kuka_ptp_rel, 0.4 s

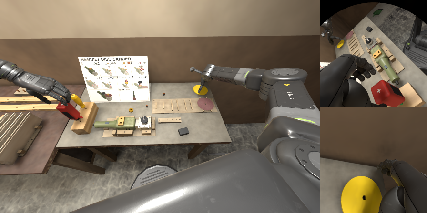R joints 76 55 -103 67 50 -50 82, 564 -504 55, 0 0 -100, 70 -71 0, 96, tips 15 -24 116, 21 118 117, 4 118 118, -12 119 114, -28 115 94. L joints 72 44 -52 62 104 -109 -89, 494 318 252, 0 0 -100, 35 94 0, 62, tips 15 -8 124, 21 -85 125, 4 -86 125, -12 -86 122, -28 -88 109. Torso joints 358. Base. Head -17 53. Camera 66 -23 641, 56 -18 -81, -30 -95 0

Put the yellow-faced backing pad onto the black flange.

R: PTP_REL {A1 -0.04, A2 -0.16, A3 0.04, A4 -0.01, A5 -0.08, A6 -0.10, A7 0.14}
L: GRIP(62.3)
